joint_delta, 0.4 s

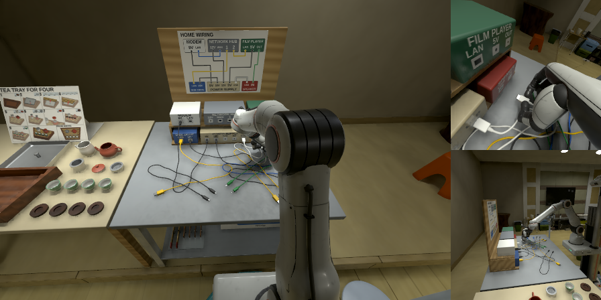R joints -6 26 98 -67 62 112, 720 -64 32, 31 2 -95, 8 -100 0, 2, tips 24 50 155, 26 83 157, 9 64 89, -14 61 80, -31 59 72. Torso joints 378. Base. Head -2 42. Camera 25 154 651, 74 -3 -67, -3 -100 0

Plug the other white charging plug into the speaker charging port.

R525527435587493418498t501512495i502489495m500500500r499500499l501500500 B500500500
